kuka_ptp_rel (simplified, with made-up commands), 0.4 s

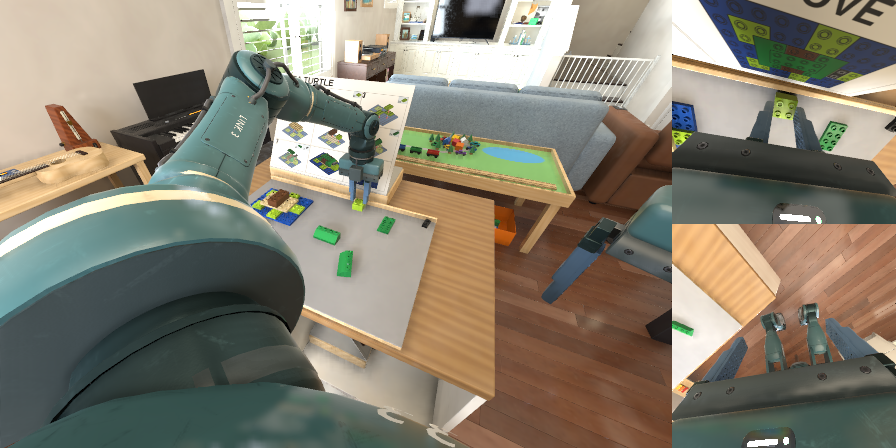R joints 104 17 -77 105 -72 103 -88, 352 -8 247, 0 0 -100, 0 -100 0, 110. L joints -65 128 30 62 126 -65 20, 513 511 48, 1 -1 -100, 45 -89 1, 29. Torso joints 327. Base. Head 52 40. Camera 81 67 465, 47 60 -64, 79 -61 0

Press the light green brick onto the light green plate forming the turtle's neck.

R: PTP_REL {A1 0.00, A2 -0.11, A3 -0.04, A4 -0.16, A5 -0.02, A6 0.02, A7 -0.05}
L: PTP_REL {A1 -0.95, A2 0.13, A3 0.18, A4 -0.39, A5 0.20, A6 0.57, A7 -0.17}
